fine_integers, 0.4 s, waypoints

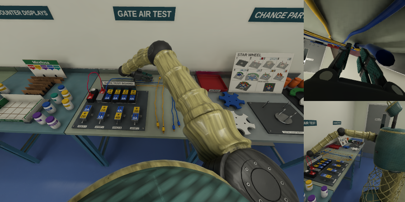R 898 -469 38, -27 -86 -42, 95 -30 1, 28. Base. Head -30 46. Camera 120 -41 670, 60 -35 -72, -50 -87 0
89768,-46914,3789,17924,13053,-11366,2777,0,0,0,-5255,8080

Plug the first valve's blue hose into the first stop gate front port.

89768,-46914,3789,17942,13040,-11367,0,3,0,4,-5225,8071
